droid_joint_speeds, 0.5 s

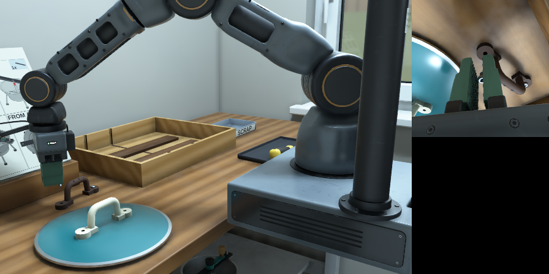R joints -34 52 75 0 53 -28, 530 311 71, 2 1 -100, 88 -47 1, 10. Torso joints 519. Base. Camera -207 797 368, 56 -79 -25, -81 -58 -1

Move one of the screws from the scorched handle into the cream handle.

[-0.34, -0.35, 0.50, 0.01, -0.15, 0.48, 0.92, 0.000, 0.000, 0.000, 0.000]
